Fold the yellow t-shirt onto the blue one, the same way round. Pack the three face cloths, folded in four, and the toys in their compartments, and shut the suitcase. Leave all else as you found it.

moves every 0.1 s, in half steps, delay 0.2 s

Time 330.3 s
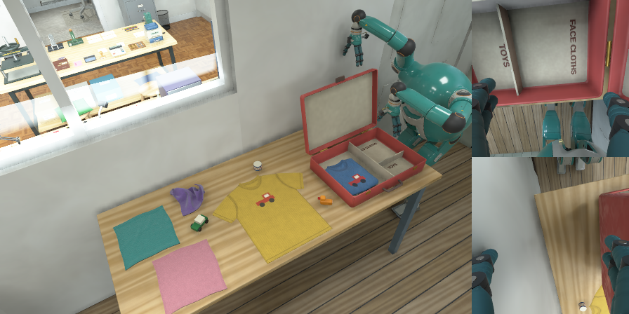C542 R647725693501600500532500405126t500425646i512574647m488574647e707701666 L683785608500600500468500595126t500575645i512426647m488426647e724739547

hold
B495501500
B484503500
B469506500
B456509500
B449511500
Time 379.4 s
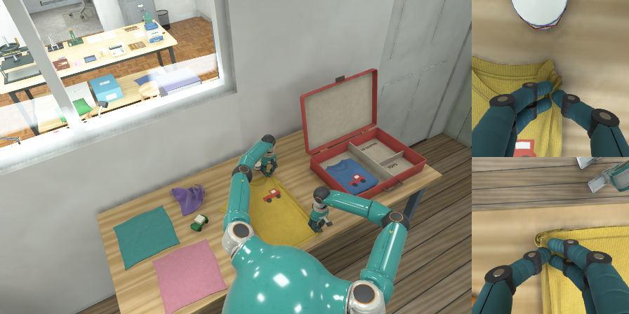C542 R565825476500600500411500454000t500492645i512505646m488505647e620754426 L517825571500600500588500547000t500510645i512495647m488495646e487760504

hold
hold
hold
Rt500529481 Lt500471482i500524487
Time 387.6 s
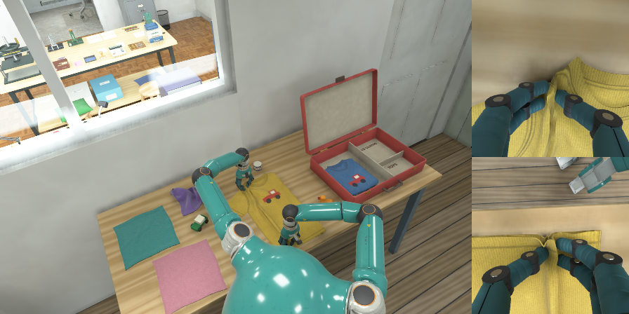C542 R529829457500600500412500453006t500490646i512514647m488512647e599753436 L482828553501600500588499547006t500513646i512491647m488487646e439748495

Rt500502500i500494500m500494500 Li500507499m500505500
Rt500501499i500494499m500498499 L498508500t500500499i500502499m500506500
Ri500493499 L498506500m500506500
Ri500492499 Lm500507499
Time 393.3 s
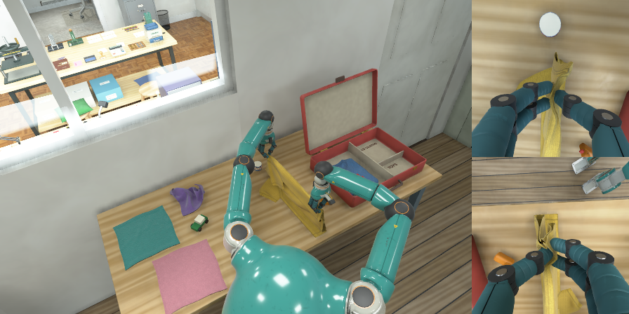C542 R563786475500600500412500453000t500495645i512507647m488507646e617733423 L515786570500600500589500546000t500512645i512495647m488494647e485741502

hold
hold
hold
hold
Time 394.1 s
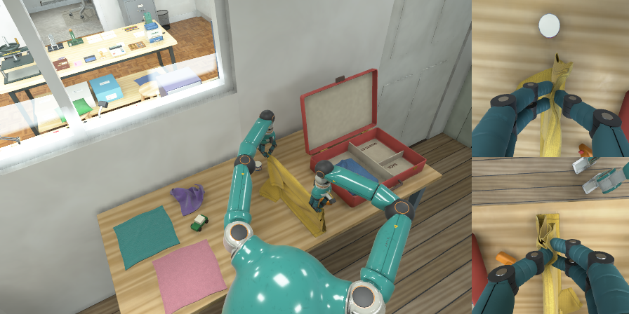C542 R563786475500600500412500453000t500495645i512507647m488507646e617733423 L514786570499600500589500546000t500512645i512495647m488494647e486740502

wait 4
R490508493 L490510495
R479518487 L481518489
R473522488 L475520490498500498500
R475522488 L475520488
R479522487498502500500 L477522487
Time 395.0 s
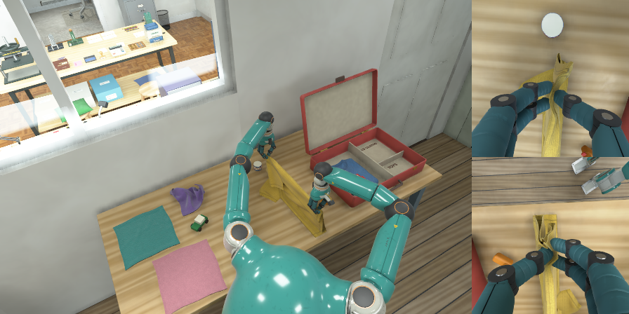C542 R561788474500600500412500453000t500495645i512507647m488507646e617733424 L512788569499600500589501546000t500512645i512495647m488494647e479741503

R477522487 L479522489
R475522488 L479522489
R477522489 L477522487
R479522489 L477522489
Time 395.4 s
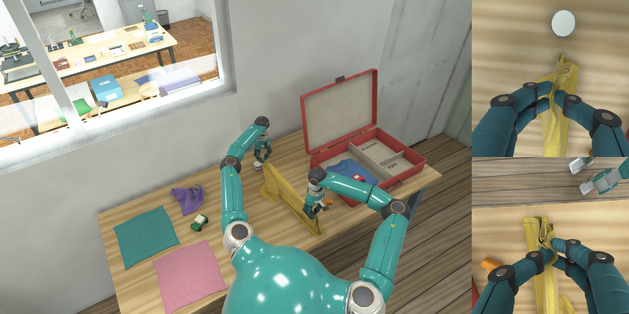C542 R555793471500600499411500454000t500495645i512507647m488507646e615735425 L507793566500600500589500546000t500512645i512495647m488494647e469742503

R479524487 L477524489
R479526489 L479524489
R481524491 L481524489
R481524491 L481526491
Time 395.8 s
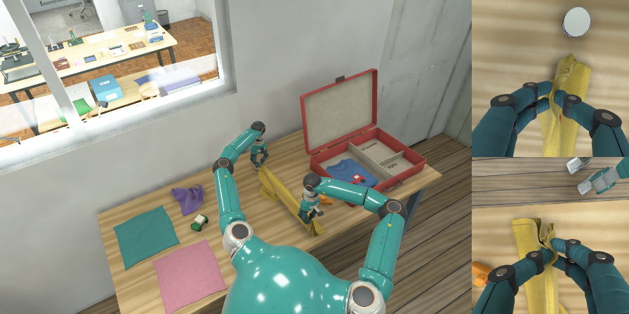C542 R551798468500600499411500454000t500495645i512507647m488507646e613737427 L502798564500600500589500546000t500512645i512495647m488494647e461743502

R479526489 L481526491e476498494
R481528489 L481528491
R483528491 L481526491
R481528491 L481528489
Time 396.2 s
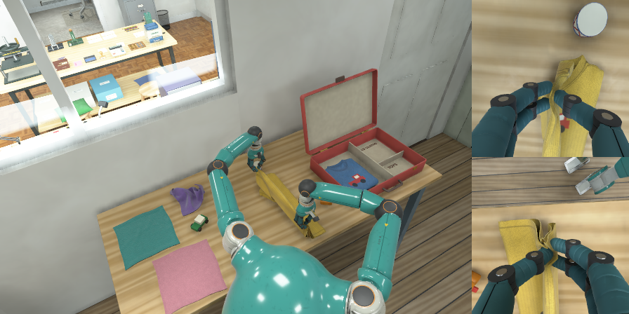C542 R546804466500600499411500454000t500495645i512507647m488507646e610740429 L498804561500600500589500546000t500512645i512495647m488494647e454744500

R481526491 L481526491
R481526491 L481528491
R481526489 L481526491
R481526489 L479526489
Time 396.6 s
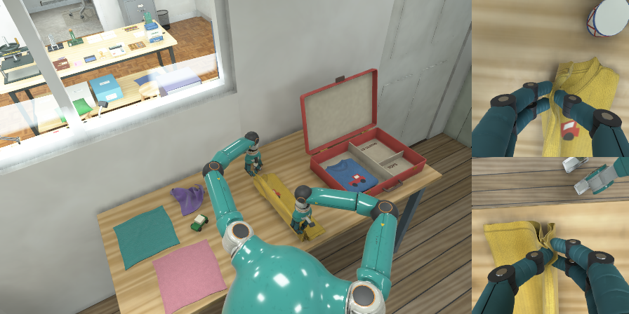C542 R542810464500600499411500454000t500495645i512507647m488507646e609743431 L494810559500600500589500547000t500512645i512495647m488494647e451745499

R481526489 L479524489
R479524489 L479524489500500498500
R477522489 L479524489
R477524489 L477522489
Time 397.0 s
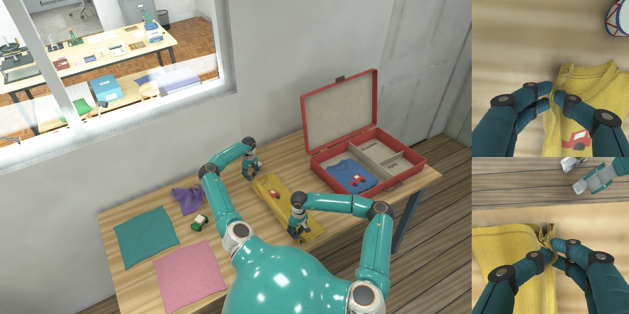C542 R538816461500600499411500454000t500495645i512507647m488507646e606746433 L490816557500600500588500547000t500512645i512495647m488494647e446746498

R479524489 L477522487
R477522487 L477522487
R477522487 L477522487
R477522487 L477520487
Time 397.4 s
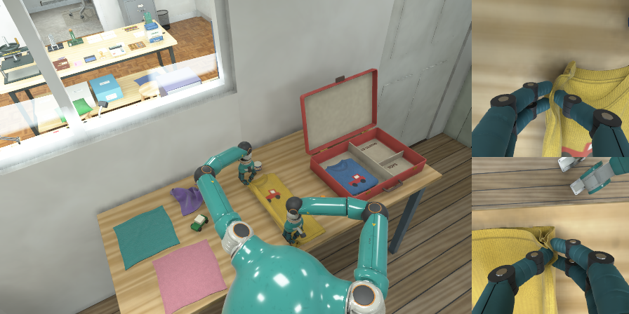C542 R533821459500600499411500454000t500495645i512507647m488507646e602749434 L485821554501600500589500547000t500512645i512495647m488494647e441747496

R477520489 L477520489
R486512493 L486512493
hold
hold
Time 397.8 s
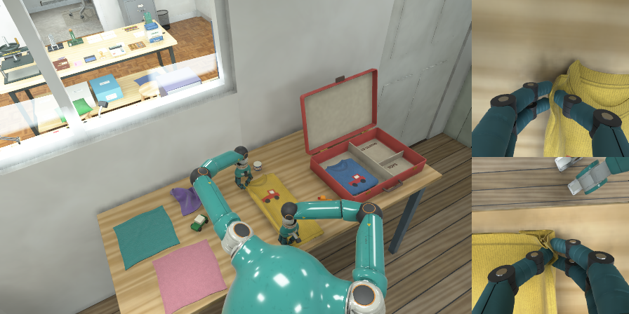C542 R527826456500600499411500454000t500495645i512507647m488507646e598752436 L480826551500600500588500547000t500512645i512495647m488494647e437747494

hold
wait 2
R498498500502500500500t500529481i500477488m500477488 L498500500t500471483
R496498498t500519487i500486492m500486492 L496498498t500480489i500515491m500514492
R496498498t500496497i500505498m500505498 L494498498t500500497i500494498m500494498
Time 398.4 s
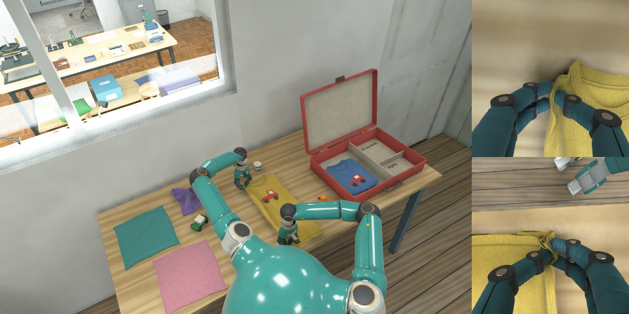C542 R527826456500600499411500454000t500495645i512507647m488507646e598752436 L479826551501600500588500547000t500512645i512495647m488494647e437747494

R496496498t500477500i500520500m500521500 L494498498t500516500i500478500m500479500
R496496498t500474501i500523501m500524501 L494498498500502502500t500520501i500475500m500476500
R496498496t500478501 L496498496t500519502i500480501m500481501
R496498496t500491500i500508500m500508500 L496498496t500508500i500491500m500491500
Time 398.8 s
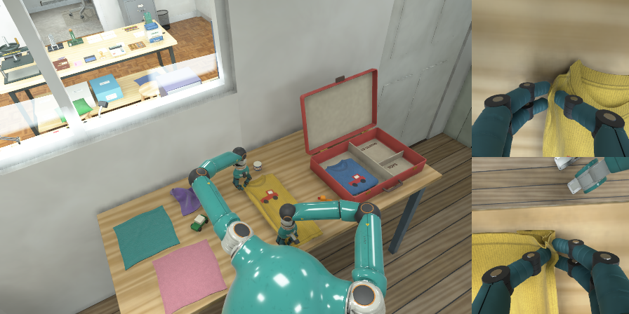C542 R526825456500600500411500454007t500489644i512513645m488513645e597751436 L478825551501600500588500547010t500515644i512489646m488488645e436747493

R496498498t500498500i500502500m500502500 L494498498t500502500m500498500
R496498498500498502500 L494498498t500499500
R496498498 L496498498
R498498498502500500500 L498498498
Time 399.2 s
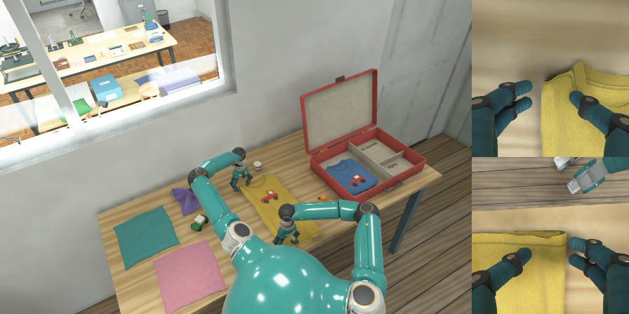C542 R526825455500600500411500454045t500468645i512530647m488530646e597751436 L477825550500600500589500546045t500532645i512470646m488470646e435747493

R498500500
hold
hold
R504468502498500500500e504472496 L504468504502498500500
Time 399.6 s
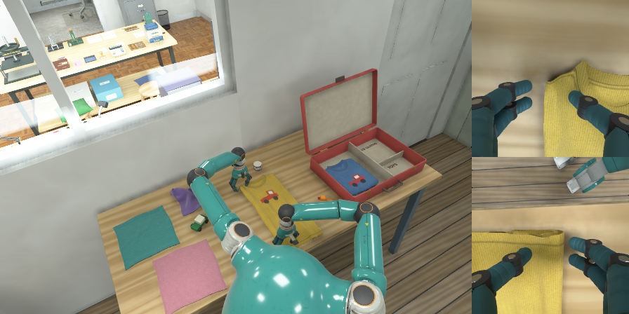C542 R525824455500600501412500453044t500469645i512530647m488530646e596751437 L477825550500600500589500546044t500531645i512470646m488470646e435746492

R508434503e506458494 L508434505
R512424505e509460491 L512424507
R516432507498500500500e513462489 L517430509
R525434512e517464487 L525432512
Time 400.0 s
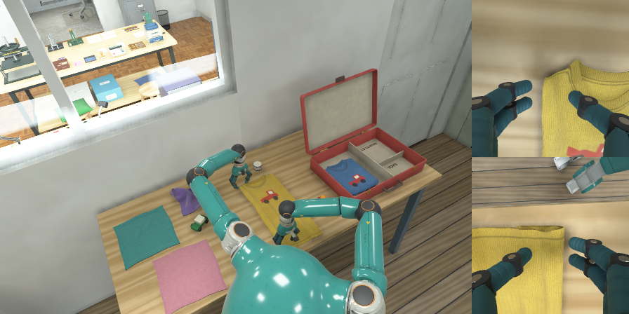C542 R526817456500600500411500453044t500469645i512530647m488530646e597746436 L477817551500600501589500546044t500531645i512470646m488470646e434744492

R531436516 L531436516
R539438520 L539438520
R544440523 L546440523
R550442527 L552444527
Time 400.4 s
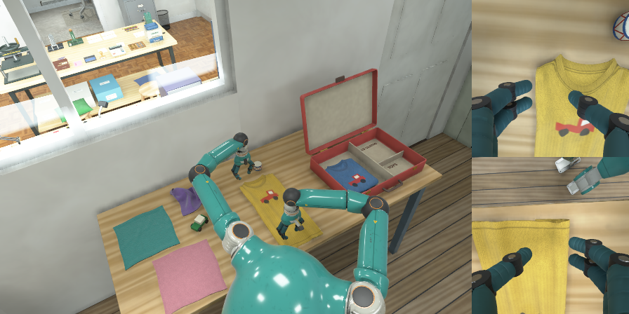C542 R531802458499600500412499453044t500469645i512530647m488530646e602738433 L482802553500600501589500546044t500531645i512470646m488470646e438742493

R552448527 L552450527e563484520
R533468516 L533468516
R512490505
L498500500
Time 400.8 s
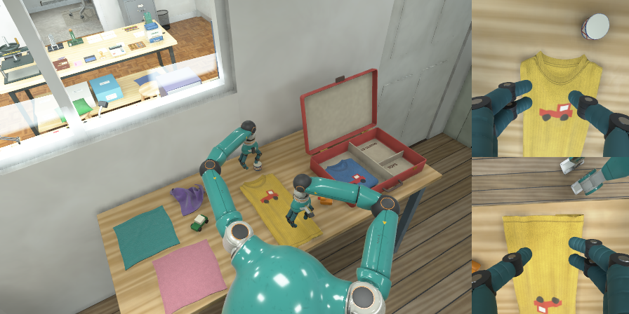C542 R541790464499600500412499453044t500469645i512530647m488530646e608733428 L493790559500600500589500546044t500531645i512470646m488470646e451739498

hold
hold
B501498505
B503494513
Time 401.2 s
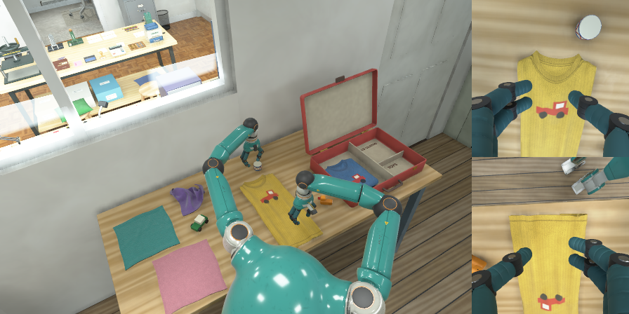C542 R543788464500600500412499453044t500469645i512530647m488530646e609732428 L494788560500600500589500546044t500531645i512470646m488470646e452739499

B505490522
B507486531
B509482540
B511479548
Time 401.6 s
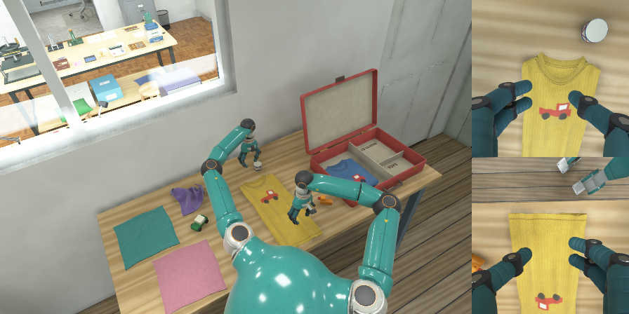C542 R542789465500600500413500450044t500469645i512530647m488530646e609732431 L490788558500600500587500550044t500531645i512470646m488470646e450739496

B512476555
B514473561
B515471566
B517469571
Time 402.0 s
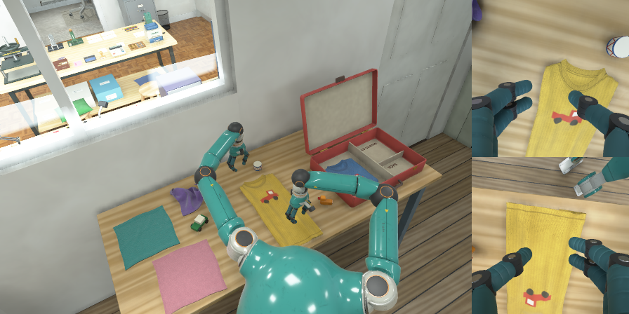C542 R539789467500600500421500438044t500469645i512530647m488530646e610732443 L474789552500600500579500562044t500531645i512470646m488470646e444739485

B518467575
B518466578
B519466579
B519466579
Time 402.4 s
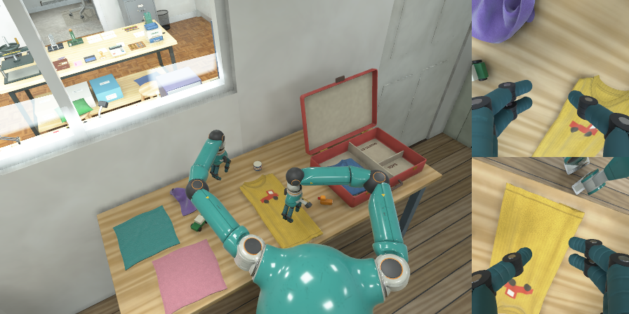C542 R534789470500600499437500423044t500469645i512530647m488530646e608732462 L452788539500600500564500577044t500531645i512470646m488470646e437739466

L500502502 B519466579
B518466577
B518467575
B517469571
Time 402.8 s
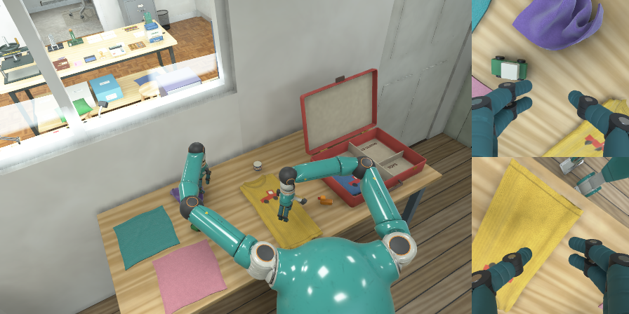C542 R527789471500600499457500410044t500469645i512530647m488530646e601732482 L431789518500600500543500590044t500531645i512470646m488470646e434739444

B515471567
B514474560
B512477554
B511480547
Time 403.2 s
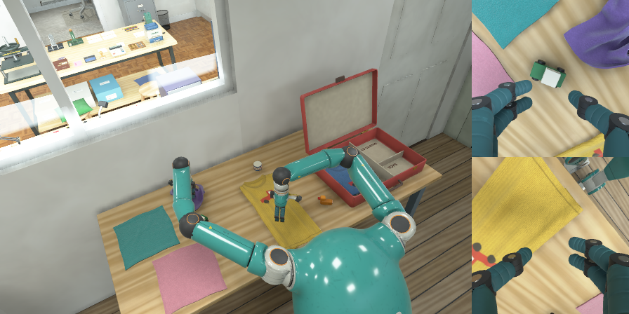C542 R521789471500600499478499402044t500469645i512530647m488530646e591732498 L418789496500600500522500598044t500531645i512470646m488470646e437739424

B509483539
B506486530
B504490522
B503494513
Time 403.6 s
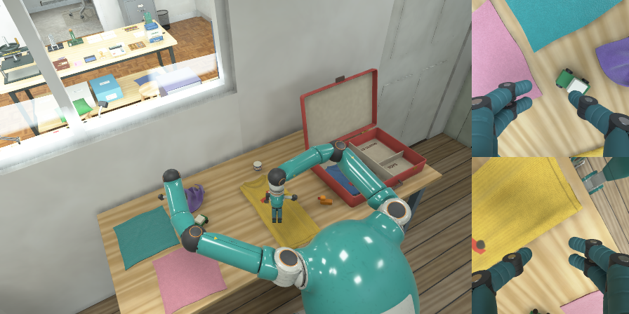C542 R517789471500600500493500400044t500469645i512530647m488530646e582732507 L411789479500600500507500600044t500531645i512470646m488470646e440739411

hold
hold
hold
hold
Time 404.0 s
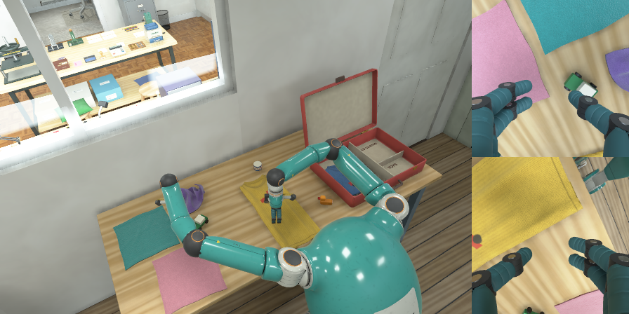C542 R516789470500600500498500400044t500469645i512530647m488530646e580732510 L409789474499600500503500600044t500531645i512470646m488470646e442739408

hold
hold
hold
R509504517500494500500t500498500i500502500m500502500 L533504510500494500500t500502500i500498500m500498500
R518508535500490500500t500496500i500504500m500504500 L567508518500490500500t500505500i500496500m500496500
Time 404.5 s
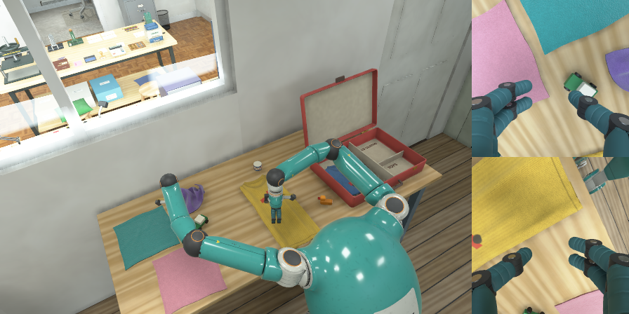C542 R516789470500600500498500400044t500469645i512530647m488530646e580732509 L409789474499600500503500600044t500531645i512470646m488470646e442739408

R521510541500488500500i500504500 L580508521500488500500i500496500
R521508541500488500500 L580508523500488500500
R521510541500488500500 L578510523500488498500
R521510541500488500500 L578510523502488498500
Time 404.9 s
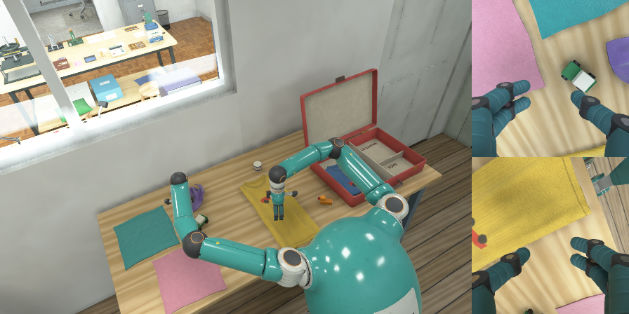C542 R519790476500600499504499400050t500466645i512533647m488533646e584734513 L421790477499600500496500600050t500534645i512467646m488467646e442738406

R521510541500488500500 L578510521502488500500
R521508541502488500500 L578508521500488500500e505494518
R521508541502488498500 L578508521500488498500e508492524
R519508541500488498500 L578508521500488498500
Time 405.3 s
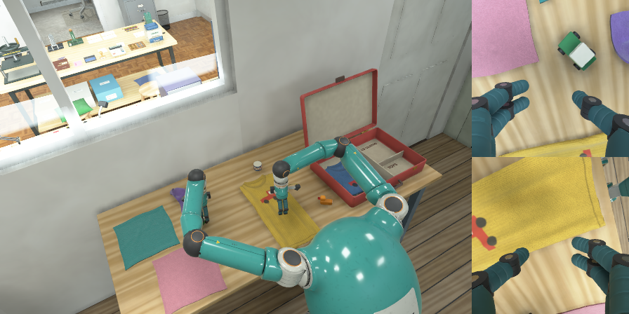C542 R524792486500600499514499401052t500465645i512534647m488534646e593737518 L440792483499600500486500599052t500536645i512466646m488466646e442738409

R521510541500488500500 L578510521500488498500
R521506539500488500500 L578506523500488500500
R521510539500488500500 L578510521500488500500
R519510541502488500500 L578510521500488498500
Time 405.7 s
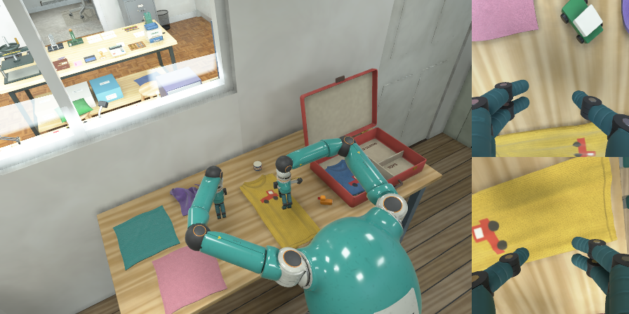C542 R528794494500600500522500403052t500465645i512534647m488534646e598739520 L456794487500600500478500598052t500536645i512466646m488466646e444737414

R519510541502488500500 L576510521500488498500
R521508541500488500500 L578508521502488500500e521494545
R521508539500488500500 L578508523502488500500e523490543
R521508541500488500500 L578508521500488498500
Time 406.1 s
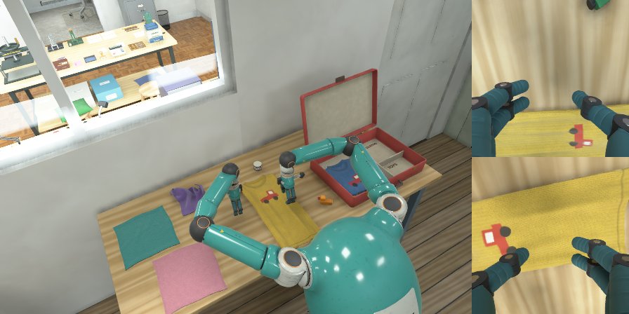C542 R532796503500600500532500405052t500465645i512534647m488534646e604741523 L473796492500600500469500595052t500536645i512466646m488466646e447737422

R519510541500490500500 L578510521500488498500
R519510541500490500500 L578510521500488500500
R521508541502488500500 L578508521500488500500
R520508537502488500500 L571508519500488500500
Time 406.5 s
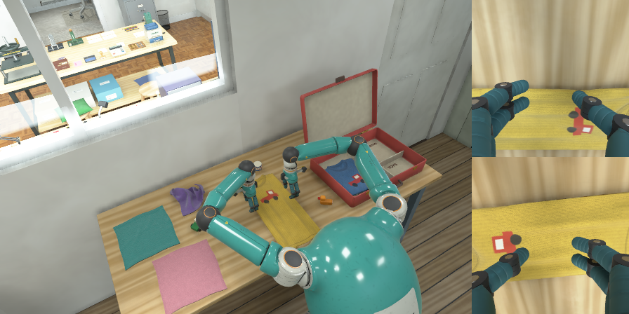C542 R536798512500600500540500408052t500465645i512534647m488534646e610743524 L490798497500600500460500592052t500536645i512466646m488466646e452736433

R511506521 L543506513
R502502506500498500500 L514502505
hold
hold
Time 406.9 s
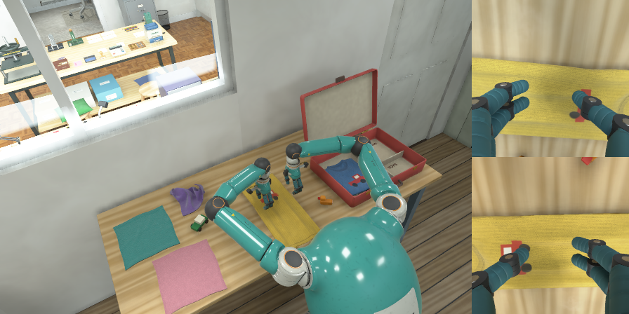C542 R540800520500600500546500411052t500465645i512534647m488534646e615745525 L504800501499600500453500588052t500536645i512466646m488466646e459737442

R502522502 L500522502
R502546504 L502546502
R502556504 L502556502
R502554502 L502554504502500498500
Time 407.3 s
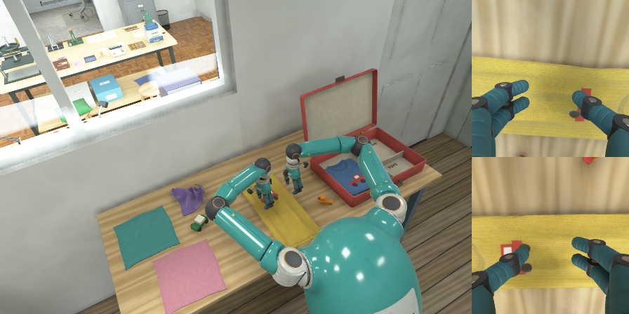C542 R540801520500600500547500412052t500465645i512534647m488534646e615745525 L504801501500600500453500588052t500536645i512466646m488466646e459738442

R504552502 L504552504e500518506
R502552502 L504552504
R502554504500500498500 L502552504
R502548504 L502550502
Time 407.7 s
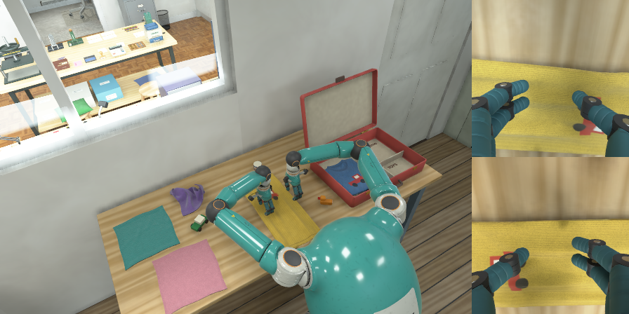C542 R541814520500600500547500412052t500465645i512534647m488534646e616752526 L505814502501600500453500588052t500536645i512466646m488466646e459743444

R502530502 L500530502
L500508502
hold
L500500498
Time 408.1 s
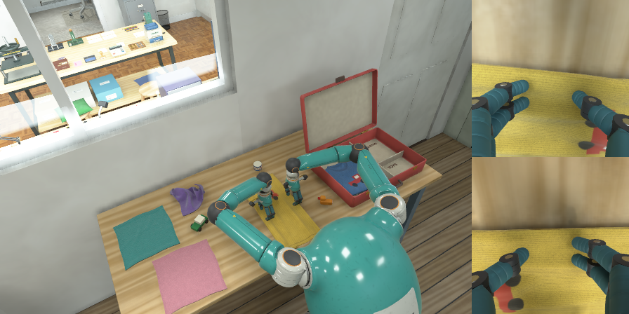C542 R541823521501600500547500412052t500465645i512534647m488534646e615757526 L506823502501600500453500588052t500536645i512466646m488466646e459748446

R500502500 L500502498
R500510500 L500510500
R500518500 L500520500
R500522500500498502500 L500524498498500500500
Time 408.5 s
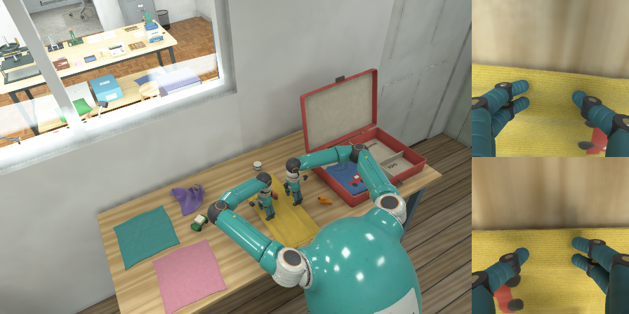C542 R541823521501600500547500412052t500465645i512534647m488534646e615757526 L506823502501600501453500588052t500536645i512466646m488466646e459748446

R500520500 L500522498
R500516500 L500516500
R500512500 L500512500
R500510500 Lm500499501
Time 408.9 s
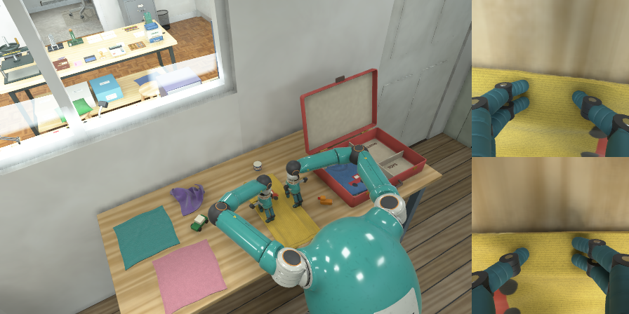C542 R541828521500600500547500412052t500465645i512534647m488534646e616759526 L506828502501600500453500588052t500536645i512466646m488467646e460750446

R500510500 L500510500
Rm500501501 L500508500i500499501
Ri500502501m500502501 Lm500498501
hold
R500506502 L500508500t500500501
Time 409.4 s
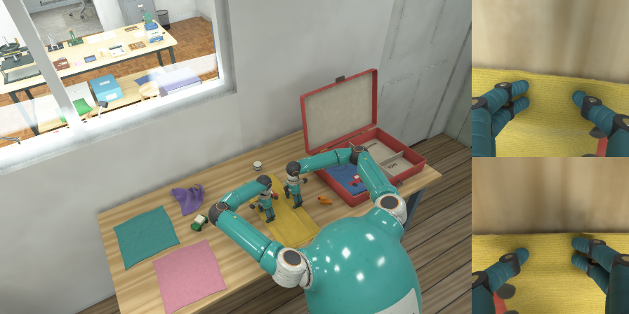C542 R541829521500600500548500412052t500465645i512534646m488534646e615760526 L506828502501600500453501588052t500536645i512466646m488466646e460751447

Rt500499500m500502501
R500508500t500499501i500502501 L500506500m500498501
Rm500502501
Lm500498501
Rt500499500 Lm500497501
hold
R500508500t500504500i500497501m500497501 Lt500495499i500504500m500503500
Rt500505500i500495500m500495500 Lt500494500i500505500m500505500
Rt500505500i500495500 Li500505500m500505500
Rt500506500i500495500m500495500 L500508500t500495500i500505500m500505500
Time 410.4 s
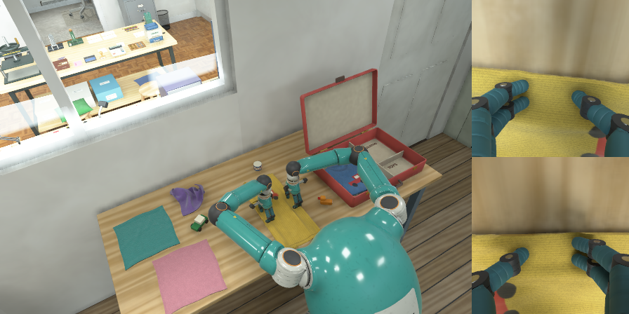C542 R541829521500600500548500412051t500465646i512534647m488533647e615760526 L506828502501600500453500588051t500535646i512466647m488466647e460751447

R500506502t500506500i500495500m500495500 Lt500494500i500505500m500505500
Rt500506500i500495500m500495500 Lt500494500i500505500m500505500
R500508502t500506500i500495500m500495500 Lt500494500i500505500m500505500
Rt500506499i500495500m500495500 Lt500494500i500505500m500505500
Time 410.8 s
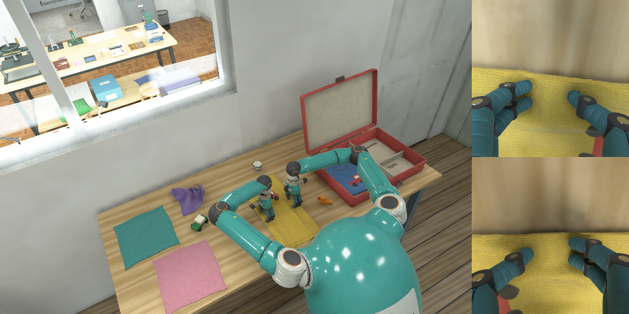C542 R541829520500600500548500412040t500472646i512529647m488529646e615760526 L506828502501600500453500588041t500529646i512471647m488471647e460751447

Rt500506499i500495500 Lt500494500i500505500m500505500
Rt500506500i500495500m500496500 Lt500494500i500505500m500505500
Ri500495500m500496500 Lt500494500i500505500m500505500
R500508502t500505500m500496500 Lt500494500i500505500m500505500
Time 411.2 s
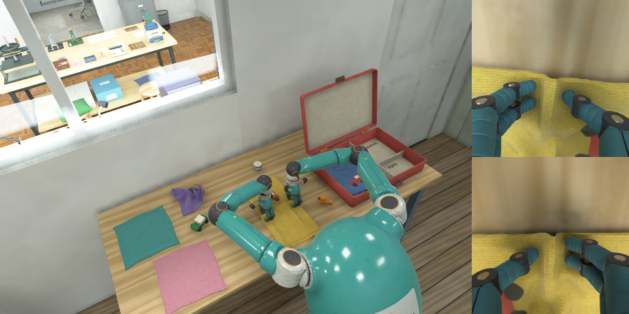C542 R541829521500600500548500412029t500478645i512525646m488524646e615760526 L506828502501600500453500588030t500522646i512476647m488476647e460751447

Rt500505500i500496501m500496501 Lt500494500i500505500m500505500
Rt500506500i500496501m500496501 Lt500494500i500505500m500505500
Rt500505500i500495500m500496500 Lt500494500i500505500m500505500
Rt500506500i500494500m500495500 Lt500494500i500505500m500505500
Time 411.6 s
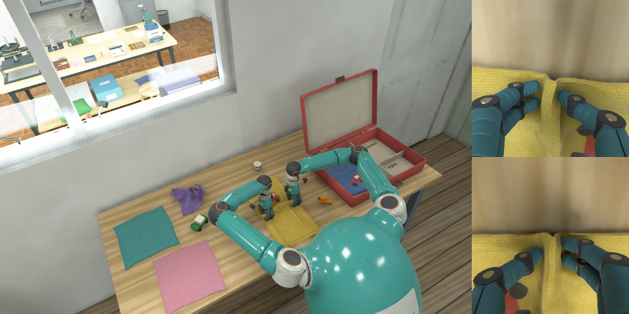C542 R541829521499600500548500412020t500483646i512521647m488520646e615760526 L506828502501600500453500588019t500516646i512480647m488480647e460750447

Rt500506500i500494500m500495500 Lt500498500i500506500m500505500
Rt500506499i500495500m500495500 Li500506500m500506500
Rt500507499i500494500m500495500 Lt500501499i500506499m500506499
Rt500501499i500494500m500495500 Li500507499m500506499
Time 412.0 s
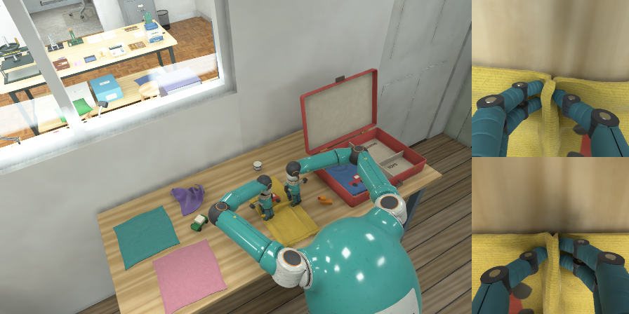C542 R541828521499600500548500412010t500489646i512516647m488516647e615760526 L506827502500600500453500588010t500511646i512484647m488485647e460750447

Ri500494500m500494500 Li500507499m500506499
Ri500499499m500494499
R502508502m500493499 Li500506500m500505500
Rt500507497i500494498m500495498 Li500506500m500505500
